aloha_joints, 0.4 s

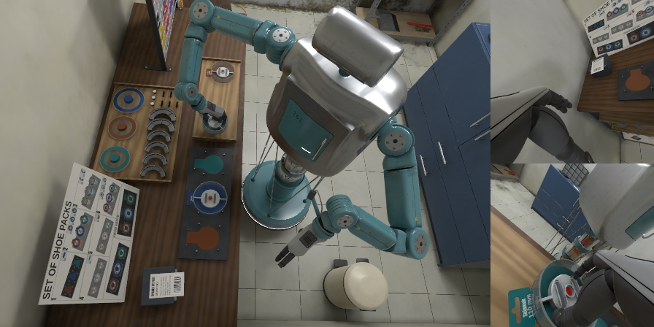R joints 81 78 -111 111 115 -68 -111, 252 -334 92, 0 0 -100, -65 76 0, 38, tips 15 11 124, 15 84 126, 6 44 63. L joints 49 53 -35 129 47 -97 51, 445 251 270, 0 0 -100, -100 0 0, 96, tips 15 12 123, 21 -106 124, 4 -106 125. Torso joints 410. Base. Camera 711 196 1176, -35 -25 -90, -72 68 9
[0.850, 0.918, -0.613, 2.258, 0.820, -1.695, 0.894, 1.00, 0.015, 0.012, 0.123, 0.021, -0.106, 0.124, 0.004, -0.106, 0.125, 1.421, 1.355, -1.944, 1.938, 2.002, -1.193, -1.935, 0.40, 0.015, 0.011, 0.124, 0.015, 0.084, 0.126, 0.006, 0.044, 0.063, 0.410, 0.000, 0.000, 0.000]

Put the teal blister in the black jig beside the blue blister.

[0.849, 0.920, -0.612, 2.258, 0.821, -1.693, 0.894, 1.00, 0.015, 0.012, 0.123, 0.021, -0.106, 0.124, 0.004, -0.106, 0.125, 1.464, 0.839, -1.939, 1.664, 2.015, -1.372, -2.112, 0.24, 0.016, 0.018, 0.124, 0.016, 0.077, 0.126, 0.006, 0.044, 0.063, 0.410, 0.000, 0.000, 0.000]
